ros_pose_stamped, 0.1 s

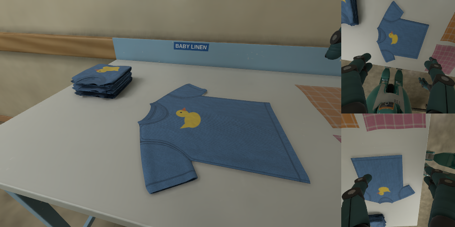R 417 -154 1001, -1 0 -100, -100 0 1, 117, tips 0 -68 146, 12 66 147, -12 66 147. L 510 19 1150, 0 0 -100, 14 -99 0, 117, tips 0 68 146, 12 -66 147, -12 -66 147. Base. Head 14 35. Camera 193 22 1054, 79 20 -58, 25 -97 0
right_pose: {position: {x: 0.4173, y: -0.1541, z: 1.0015}, orientation: {x: 0.708, y: -0.706, z: -0.002, w: 0.003}}
right_gripper: {position: 0.1170}
right_thumb: {thumb_x: 0.0000, thumb_y: -0.0678, thumb_z: 0.1461}
right_index: {index_x: 0.0115, index_y: 0.0663, index_z: 0.1473}
right_middle: {middle_x: -0.0115, middle_y: 0.0663, middle_z: 0.1473}
left_pose: {position: {x: 0.5105, y: 0.0193, z: 1.1501}, orientation: {x: 0.997, y: 0.072, z: 0.002, w: 0.000}}
left_gripper: {position: 0.1169}
left_thumb: {thumb_x: 0.0000, thumb_y: 0.0677, thumb_z: 0.1459}
left_index: {index_x: 0.0115, index_y: -0.0662, index_z: 0.1471}
left_middle: {middle_x: -0.0115, middle_y: -0.0662, middle_z: 0.1471}
base: {forward: 0.0000, left: 0.0000, turn_left: 0.000}
head: {pan: 0.251, tilt: 0.619}

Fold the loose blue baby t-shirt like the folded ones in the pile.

right_pose: {position: {x: 0.4167, y: -0.1537, z: 0.9929}, orientation: {x: 0.708, y: -0.706, z: -0.002, w: 0.003}}
right_gripper: {position: 0.1007}
right_thumb: {thumb_x: 0.0000, thumb_y: -0.0597, thumb_z: 0.1450}
right_index: {index_x: 0.0115, index_y: 0.0561, index_z: 0.1462}
right_middle: {middle_x: -0.0115, middle_y: 0.0561, middle_z: 0.1462}
left_pose: {position: {x: 0.4875, y: 0.0291, z: 1.1262}, orientation: {x: 0.989, y: 0.146, z: 0.000, w: 0.000}}
left_gripper: {position: 0.1001}
left_thumb: {thumb_x: 0.0000, thumb_y: 0.0595, thumb_z: 0.1459}
left_index: {index_x: 0.0115, index_y: -0.0556, index_z: 0.1470}
left_middle: {middle_x: -0.0115, middle_y: -0.0556, middle_z: 0.1470}
base: {forward: -0.0001, left: -0.0001, turn_left: 0.000}
